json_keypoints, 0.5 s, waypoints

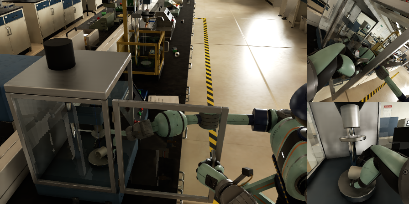R 866 -3 130, 51 50 -70, 85 -43 31, 55, tips 15 11 124, 21 81 125, 4 82 125, -13 82 122. L 406 188 303, -24 -92 -32, -97 25 1, 0, tips 15 -44 123, 21 -49 125, 5 -45 123, -11 -47 118. Camera 507 870 917, 13 -85 -51, -99 -15 0
{"right": {"points": [805.3, -62.7, 214.0, 834.4, 13.3, 118.1, 898.1, -19.4, 141.1], "thumb": [15.0, 11.3, 124.3], "index": [21.1, 81.5, 125.5], "middle": [3.7, 81.7, 125.3], "ring": [-12.8, 82.4, 121.9]}, "left": {"points": [435.3, 298.0, 341.1, 396.6, 190.4, 303.4, 415.9, 185.4, 303.2], "thumb": [15.0, -44.1, 122.6], "index": [21.4, -48.8, 125.2], "middle": [5.2, -45.5, 122.7], "ring": [-11.1, -46.7, 118.0]}}

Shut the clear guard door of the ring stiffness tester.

{"right": {"points": [767.8, -86.0, 237.3, 793.0, -9.5, 140.7, 858.0, -40.0, 162.7], "index": [21.0, 81.3, 125.5], "middle": [3.8, 81.7, 125.3], "ring": [-12.8, 82.6, 122.0]}, "left": {"points": [434.7, 297.7, 341.1, 396.1, 190.2, 303.1, 415.4, 185.2, 302.9], "thumb": [24.0, -77.2, 102.6], "index": [17.4, -18.0, 106.2], "middle": [5.0, -37.6, 117.6], "ring": [-11.3, -44.1, 116.7]}}
